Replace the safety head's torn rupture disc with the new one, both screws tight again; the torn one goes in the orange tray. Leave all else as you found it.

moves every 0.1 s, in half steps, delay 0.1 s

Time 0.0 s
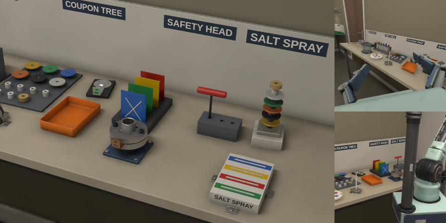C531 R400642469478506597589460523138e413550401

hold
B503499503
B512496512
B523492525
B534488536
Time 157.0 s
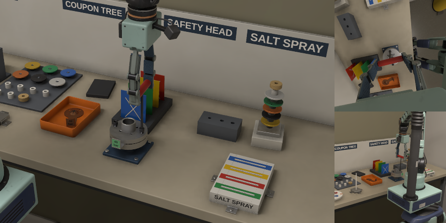C531 R488649518499600500450500413078e429544464

R500500500500612500500
R500500500500616500500
R502500501500614500500
R501500498500616500500
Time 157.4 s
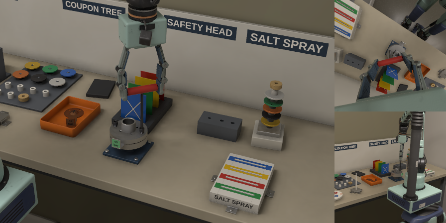C531 R488649518499600500402499481078e428544465

R501500498500616500500
R501500498500614500500
R501500498500614500500
R501500498500616500500
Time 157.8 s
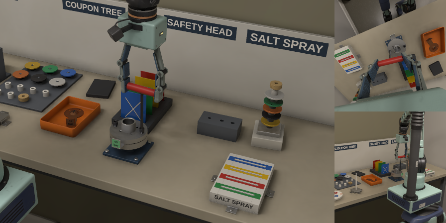C531 R488649518500600501423499563078e426544466

R500500500500616500500e499500497
R500500500500616500500
R501500498500614500500
R501500498500616500500
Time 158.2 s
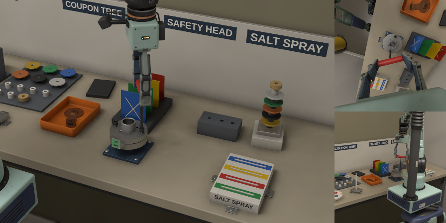C531 R488649518500600501487499599078e426544466

R500500500500616500500
R500500500500614500500
R500500500500616500500
R500500500500616500500
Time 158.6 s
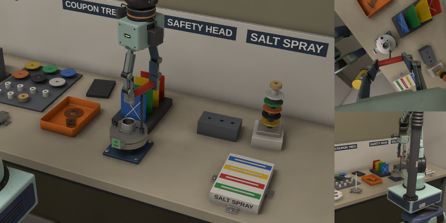C531 R488649518501600500576499565078e425544467

R500500500500614500500
R500500500502614501500
R500500500502604501500
R500496500500560500500
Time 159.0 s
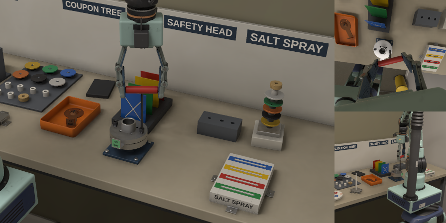C531 R488649518500600500600500494078e425544468

R500492500
R500488500
R500488500501490498500
R500492500500450500500
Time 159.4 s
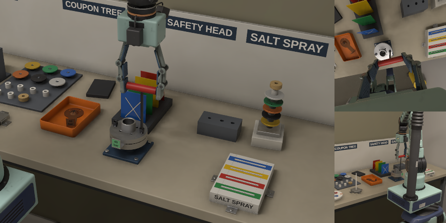C531 R488648518500600499595499468078e424544468

R500498500500406500500
R500500500500386500500
R500500500498386499500
R500500500498384499500
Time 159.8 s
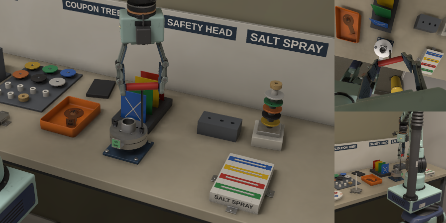C531 R488647518501600500597499526078e424544467

R501500498498386499500
R500500500500384500500
R500500500500382500500
R500500500498384499500
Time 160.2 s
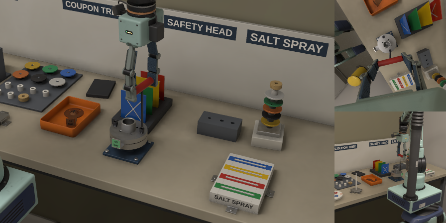C531 R488647518501600501541499591078e424544466

R500500500498382499500
R500500500500384500500
R500500500500386500500
R500500500498384499500
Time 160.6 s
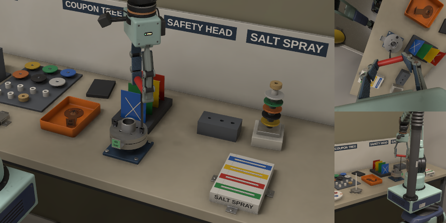C531 R488647518500600501446499584078e425544465

R500500500498382499500
R500500500500384500500
R500500500500382500500
R499500502501384498500e508500491
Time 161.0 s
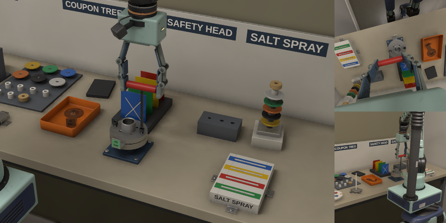C531 R488647518499600501402499522078e426544465

R499498502499384497500
R501498498498382499500
R500500500500382500500
R500500500500382500500
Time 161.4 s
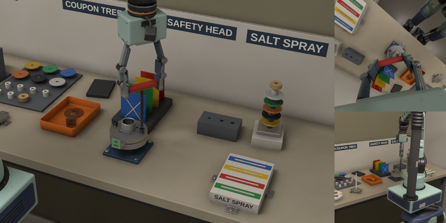C531 R488647518500600500421500439078e428544464

R500500500499384497500
R500500500499384497500
R500500500500394500500
R500500500500432500500
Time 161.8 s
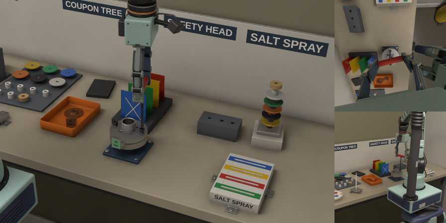C531 R488647518500600500507500400078e429544463

hold
R500504500
R500506500500500500500
R500508500
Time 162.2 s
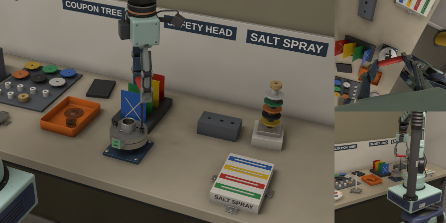C531 R488648518500600500527500404078e429544463

R500510500
hold
hold
R500500500
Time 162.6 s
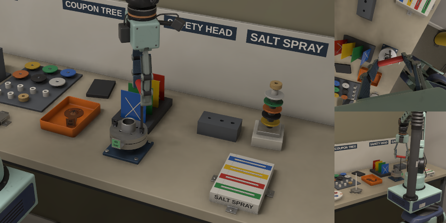C531 R488649518500600499528499404078e430544463

hold
R500500500500508500500
R500500500502548501500
R500500500502592501500
R501500503500612500500
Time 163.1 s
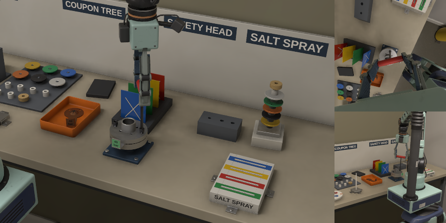C531 R488649518499600500502500400078e429544463

R501500503500616500500
R502500501502618501500
R501500498503618499500
R500500500503620499500
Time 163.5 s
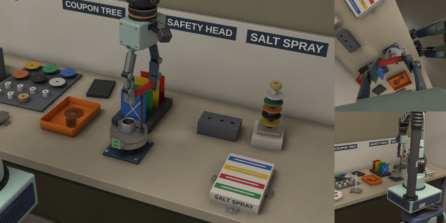C531 R488649518499600500433499426078e429544464

R502500501500618500500
R502500501500616500500
R502500501502616501500
R501500498503616499500
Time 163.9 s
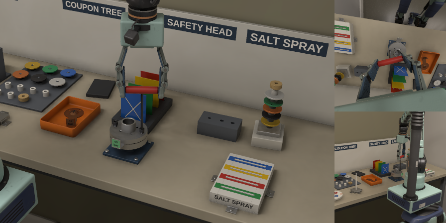C531 R488649518499600500402499517078e427544466

R501500498500618500500
R502500501500620500500
R502500501500618500500
R501500498500616500500
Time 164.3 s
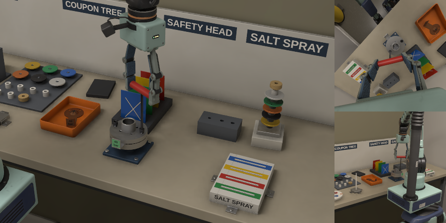C531 R488649518500600501443499582078e426544466

R501500498501616498500
R501500498501618498500
R500500500500616500500
R500500500502620501500e502500501
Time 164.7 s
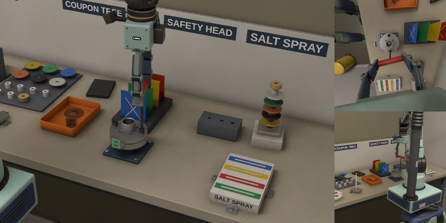C531 R488649518501600501527499596078e425544467

R500500500502618501500
R500500500502618501500
R499500502500616500500
R499500502500618500500
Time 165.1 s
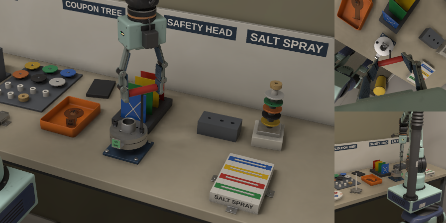C531 R488649518500600500596500529078e425544468

R500500500503608499500
R500496500503564499500
R500492500
R502486501
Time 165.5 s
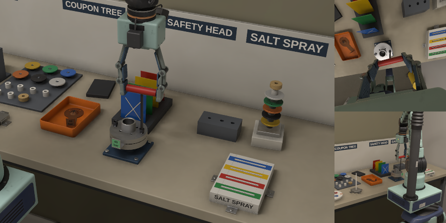C531 R488650518500600500595500469078e424544469

R502488501500490500500
R498494499500450500500
R498498499498406499500
R500500500498388499500
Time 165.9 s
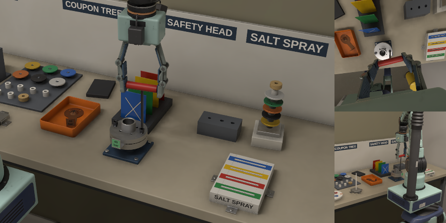C531 R488647518501600500600499494078e424543468

R500500500498384499500
R500500500500386500500
R501500498500386500500
R500500500500384500500
